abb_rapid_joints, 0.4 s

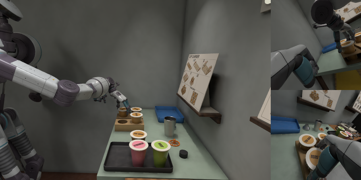R joints 72 -1 -79 72 21 -98 119, 743 200 905, 15 14 -98, 68 -74 0, 108, tips 21 -6 153, 30 122 154, 6 122 155. L joints -7 32 1 128 -11 -48 49, 564 371 923, 53 7 -85, -81 -27 -53, 0, tips 30 -54 100, 26 -60 154, 8 -55 93. Torso joints 549. Base. Camera 764 -991 1335, 6 97 -22, 100 -6 2
T_ROB_R: MoveAbsJ [71.8,-1.3,-79.4,72.2,20.6,-98.5,118.8], vmax, fine, tool0;
T_ROB_R: g_MoveTo 107.9;
T_ROB_R: Set_thumb [21.4,-6.1,153.0];
T_ROB_R: Set_index [30.0,121.9,154.4];
T_ROB_R: Set_middle [5.7,122.4,154.6];
T_ROB_L: MoveAbsJ [-6.6,31.7,1.1,127.5,-10.5,-47.7,49.1], vmax, fine, tool0;
T_ROB_L: g_MoveTo 0.0;
T_ROB_L: Set_thumb [29.8,-54.4,99.8];
T_ROB_L: Set_index [25.8,-59.7,153.6];
T_ROB_L: Set_middle [8.2,-54.7,93.4];
Set_torso [549.1];
Set_base [0.0,0.0,0.0];

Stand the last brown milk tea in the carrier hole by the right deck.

T_ROB_R: MoveAbsJ [73.1,7.8,-77.1,84.1,21.8,-96.5,116.8], vmax, fine, tool0;
T_ROB_R: g_MoveTo 108.1;
T_ROB_R: Set_thumb [21.2,-6.8,152.9];
T_ROB_R: Set_index [29.9,122.0,154.4];
T_ROB_R: Set_middle [5.8,122.6,154.6];
T_ROB_L: MoveAbsJ [-6.5,31.7,1.1,127.5,-10.6,-47.8,49.1], vmax, fine, tool0;
T_ROB_L: Set_thumb [30.2,-54.6,100.1];
T_ROB_L: Set_index [25.5,-59.4,153.2];
T_ROB_L: Set_middle [8.2,-54.7,93.3];
Set_base [-0.1,0.0,0.0];
